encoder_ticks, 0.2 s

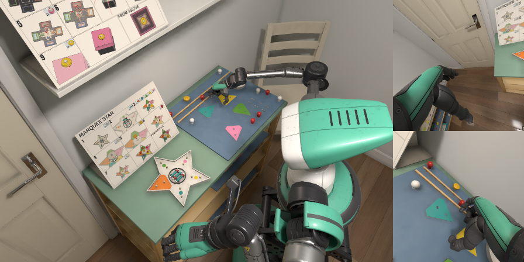R joints 95 102 -87 117 66 -58 44, 462 -477 78, -2 2 -100, 93 -36 -2, 43, tips 15 7 119, 15 87 120, 6 44 74, -10 40 66, -21 39 59. L joints 138 78 -67 108 92 -115 37, 382 371 427, 0 0 -100, -99 -16 0, 96, tips 15 12 123, 21 -106 124, 4 -106 125, -13 -107 122, -28 -104 102. Torso joints 183. Base. Camera 316 587 1158, 15 -61 -78, -97 -23 0
3126,3203,1056,3374,2799,1392,2549,43,15,7,119,15,87,120,6,44,74,-10,40,66,-21,39,59,3623,2933,1286,3271,3097,741,2467,96,15,12,123,21,-106,124,4,-106,125,-13,-107,122,-28,-104,102,183,0,0,2048

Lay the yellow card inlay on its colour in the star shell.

3097,3242,1075,3313,2857,1431,2453,43,15,8,119,15,87,120,6,44,74,-10,40,65,-21,39,59,3625,2930,1287,3268,3096,739,2466,96,15,12,123,21,-106,124,4,-106,125,-13,-107,122,-28,-104,102,181,0,0,2048
